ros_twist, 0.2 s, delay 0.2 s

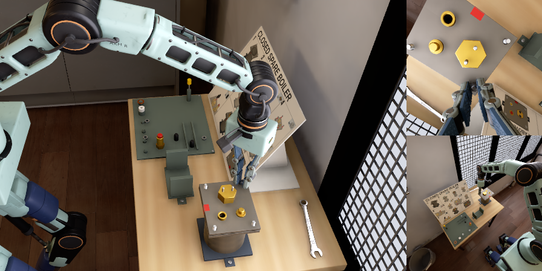R 638 -60 937, 0 -1 -100, -81 58 -1, 12. Base. Camera 458 -718 1735, 8 71 -70, 100 -7 5

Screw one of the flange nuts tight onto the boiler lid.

twist: {linear: {x: 0.000, y: 0.000, z: 0.000}, angular: {x: 0.00, y: 0.00, z: 0.00}}
gripper: {position: 0.027}
cmd_vel: {linear: {x: 0.000, y: 0.000}, angular: {z: 0.00}}
